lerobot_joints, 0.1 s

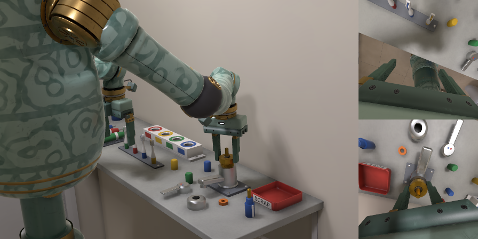R joints 46 13 -56 62 74 -102 -129, 498 -132 92, 1 0 -100, -31 95 0, 43. L joints 38 37 -65 107 85 -111 97, 357 171 128, 0 0 -100, 0 -100 0, 110. Torso joints 533. Base. Camera -538 -1107 669, 63 71 -31, 73 -68 -7
{"right_j1.pos": 46.3, "right_j2.pos": 13.1, "right_j3.pos": -55.7, "right_j4.pos": 61.8, "right_j5.pos": 74.3, "right_j6.pos": -102.0, "right_j7.pos": -129.2, "right_grip.pos": 39, "left_j1.pos": 38.2, "left_j2.pos": 37.3, "left_j3.pos": -64.8, "left_j4.pos": 107.4, "left_j5.pos": 85.0, "left_j6.pos": -111.2, "left_j7.pos": 96.5, "left_grip.pos": 100, "t1.pos": 532.6, "forward.pos": 0.0, "left.pos": 0.0, "turn_left.pos": 0.0}

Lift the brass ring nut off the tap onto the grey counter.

{"right_j1.pos": 46.5, "right_j2.pos": 13.0, "right_j3.pos": -55.8, "right_j4.pos": 61.7, "right_j5.pos": 74.5, "right_j6.pos": -102.1, "right_j7.pos": -130.8, "right_grip.pos": 30, "left_j1.pos": 38.2, "left_j2.pos": 37.3, "left_j3.pos": -64.8, "left_j4.pos": 107.4, "left_j5.pos": 85.0, "left_j6.pos": -111.2, "left_j7.pos": 96.5, "left_grip.pos": 100, "t1.pos": 532.6, "forward.pos": 0.1, "left.pos": 0.1, "turn_left.pos": 0.0}
